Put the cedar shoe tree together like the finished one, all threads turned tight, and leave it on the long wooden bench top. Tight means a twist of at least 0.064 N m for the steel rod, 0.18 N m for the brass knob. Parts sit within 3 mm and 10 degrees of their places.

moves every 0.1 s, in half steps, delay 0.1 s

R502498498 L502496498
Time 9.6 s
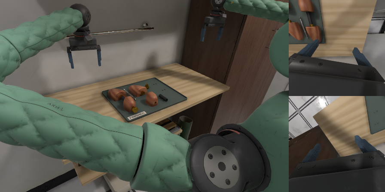C532 R601567523500600500406500465110e710531460 L434585445500600500406500465110e405550323

L502496498 B498503500
B494511502
B489521503
B483532504
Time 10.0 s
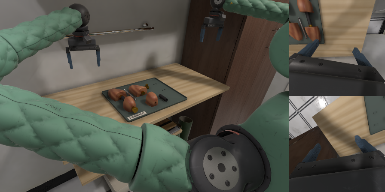C532 R599568521500600500406500465110e708531459 L432584443500600499406500465110e404550321

B478541506
R496494494 B473549507
B470554508
B468559509
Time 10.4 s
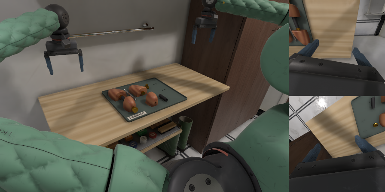C532 R582567505500600500407500464110e694530447 L416585424500600500407500464110e392550304

B468560509
B468560509
B469556508
B471553508
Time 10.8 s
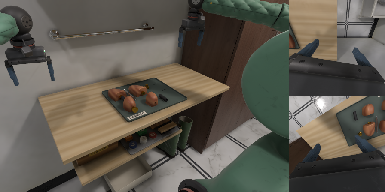C532 R558567484500600500408500461110e673531429 L395585398500600500408500461110e374550279

B475547507
B480537506
B485527505
B491516503
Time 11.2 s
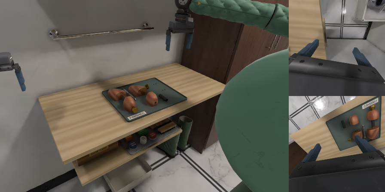C532 R542567467500600500409500460110e656531413 L380585379500600500409500460110e361550258

hold
hold
hold
hold
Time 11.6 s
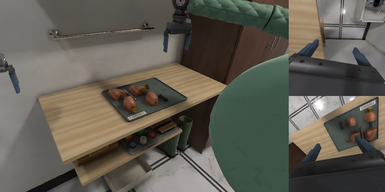C532 R540568466500600500409500459110e653531410 L379585377500600500409500459110e358550254

hold
hold
hold
hold
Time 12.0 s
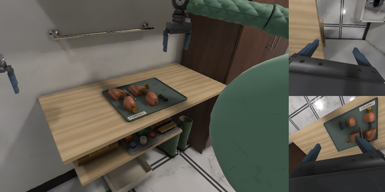C532 R539567465500600500409500459110e653531410 L378585376500600500409500459110e358550253

hold
hold
R498492496498498506460 L512500506500500500460
R494486494496494516460 L526504516500500500460
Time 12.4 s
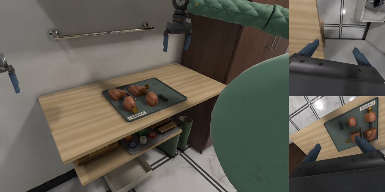C532 R540567465500600500409500459110e653531410 L378585377500600500409500459110e358550253

R488478492492490530460 L547510535500498500460
R482470490487486544500 L567514551500498500460e511482570
R476460488485482556460 L583520565500498500460e517476588
R472454484487478566464 L595524573500496500460e523474600
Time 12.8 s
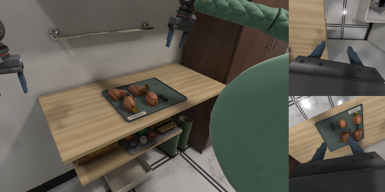C532 R536562464477597492415476453070e657536410 L389588385500600500409500458070e359548261

R470448482489478570500 L597526575500496500460e526478604
R470444482489480570500 L599526575e530484610
R472448484491484564500 L599526575502498500471e534486611
R476456486495488554500 L597526575502496500500e538488611
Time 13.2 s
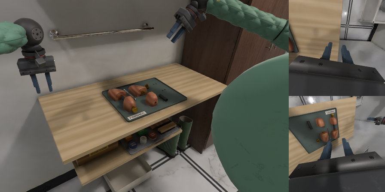C532 R530552461438575478444438446034e667548410 L408594401500600499410500456023e364543280

R484468490497492538500 L595526573502496500500e544490611
R490478492498496524500 L595526573502496500500e548496611
R494488494500498512500 L595528575e552500613
L593526575500498500500e556502611
